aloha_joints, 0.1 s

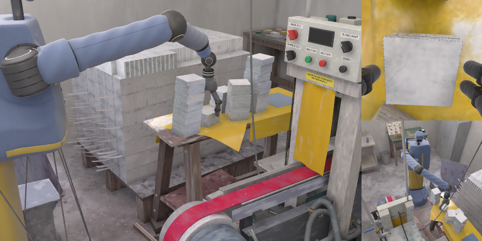R joints 103 -12 -124 59 -64 30 46, 877 235 897, -1 1 -100, -47 88 1, 114, tips 0 -69 176, 15 67 178, -15 67 178. Torso joints 683. Base. Camera 221 -1607 1655, 25 89 -39, 96 -27 -1
[1.800, -0.209, -2.159, 1.029, -1.110, 0.516, 0.808, 0.75, 0.000, -0.069, 0.176, 0.015, 0.067, 0.178, -0.015, 0.067, 0.178, 0.683, 0.000, 0.000, 0.000]

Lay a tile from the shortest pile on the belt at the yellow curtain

[1.799, -0.208, -2.159, 1.030, -1.110, 0.515, 0.808, 0.74, 0.000, -0.066, 0.177, 0.015, 0.066, 0.178, -0.015, 0.066, 0.178, 0.683, 0.000, 0.000, 0.000]
